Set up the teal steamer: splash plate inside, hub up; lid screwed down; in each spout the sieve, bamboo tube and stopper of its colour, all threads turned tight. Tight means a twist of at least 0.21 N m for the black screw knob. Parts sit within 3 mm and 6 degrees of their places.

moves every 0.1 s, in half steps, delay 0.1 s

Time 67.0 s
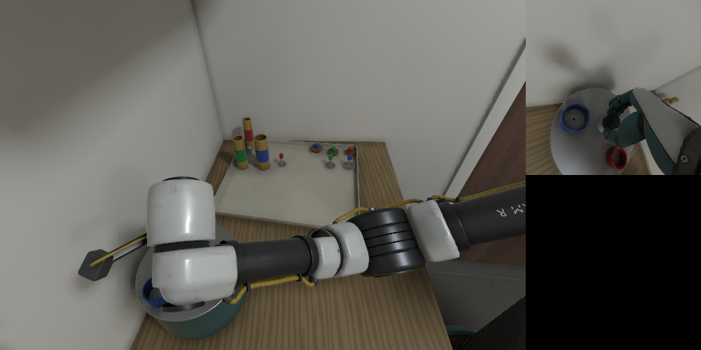C542 R453606315500600499447501585024t516527624i524566625m506567625r490541557l478541552e540594308

R506494499502574500500t500515496m500493497r500501499
R506494499502536500500t500508498i499496499m500496499
R506494501500496500500t500499500i500499500m500499500r500500501
R506494501500456500500t500497500i500502500m500502500r500499501
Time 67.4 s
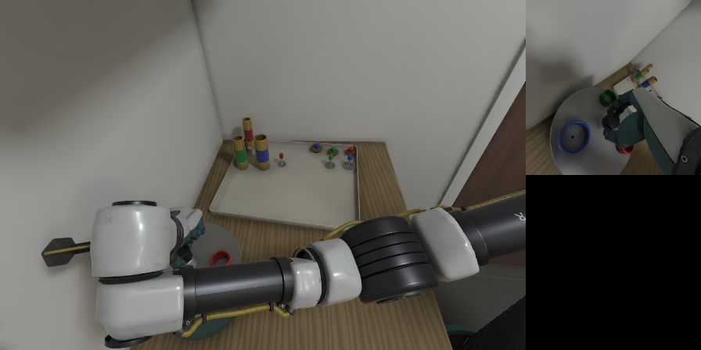C542 R453606315500600500485500599026t515527624i524567625m507568626r490542556l478541551e534584295

R504494502500424500500t500496500i500503500m500503500
R504496502500400500500
R502498502500384500500
R502498502500376500500r500499502l501498502
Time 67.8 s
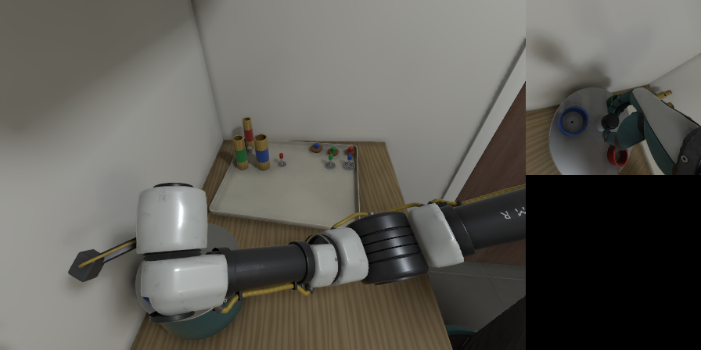C542 R453606315500600500440500580032t516523624i524570626m507571626r490541557l478541551e539593305

R502494500500374500500r500499506l500498505
R504494498500376500500l500499504
R504494496498378500500
R504494496498382500500r500500502l500500502
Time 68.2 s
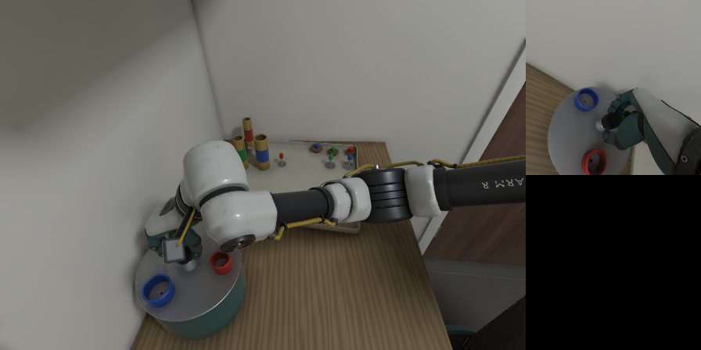C542 R453606315501600502401500512033t516522624i524570626m507571626r490540562l478540555e546593332

R504492498496390500500r500500502
R502494500496400500500r500500502
R500494500496406500500r500500502l501500502
R502494500498408500500
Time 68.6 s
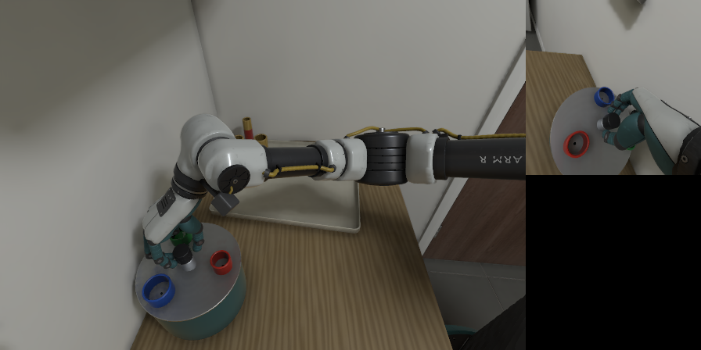C542 R453606315501600501416501446033t516522624i524570626m507571626r490540565l478539557e548582345

R504494498498416500500
R504494498500434502500l500500501
R506496497500456502500
R506496499
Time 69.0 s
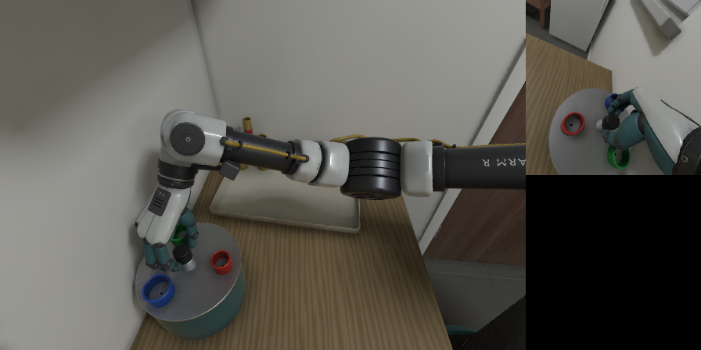C542 R453606315500600500452500412033t516522624i524570626m507571626r490540566l479539559e540579333

R506496501500494500500
hold
R504496500
hold
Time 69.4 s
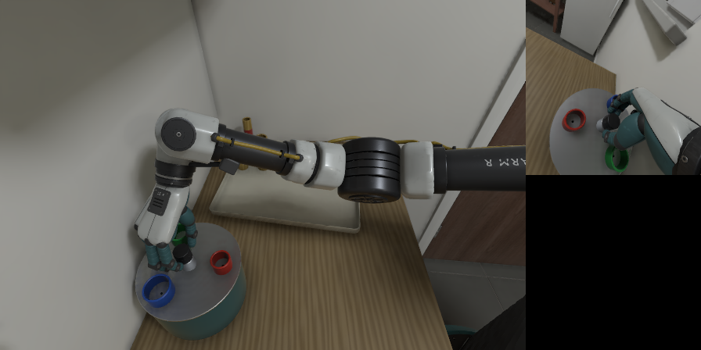C542 R453606315500600500457500410033t516522624i524570626m507571626r490540566l478539559e538577330

Rt499505500i499494500m500494500
hold
R504496500500506500500t500505500i500494500m500494500
R504496500500520500500t500502500i500499500m500498499
